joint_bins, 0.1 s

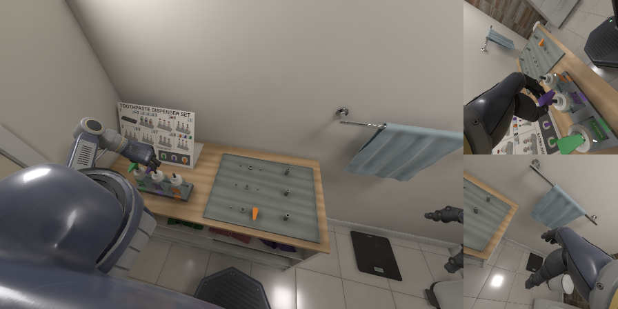R joints 50 34 -13 117 35 -115 -17, 411 -360 335, 0 0 -100, 100 9 0, 96, tips 15 -12 123, 21 106 124, 4 106 125, -13 107 122, -28 104 102. L joints 99 54 -66 71 88 -98 -115, 333 518 197, 26 8 -96, -22 97 2, 17, tips 15 -31 124, 24 -62 125, 7 -62 125, -10 -43 56, -22 -42 50. Torso joints 715. Base. Head 26 50. Camera 101 35 772, 58 28 -77, 44 -90 0

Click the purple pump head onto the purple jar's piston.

128 128 128 128 128 128 128 255 128 128 128 128 128 128 128 128 128 128 128 128 128 128 128 128 127 128 127 127 129 127 5 128 128 128 128 128 128 128 128 128 128 128 128 128 128 128 128 128 128 128 128 128
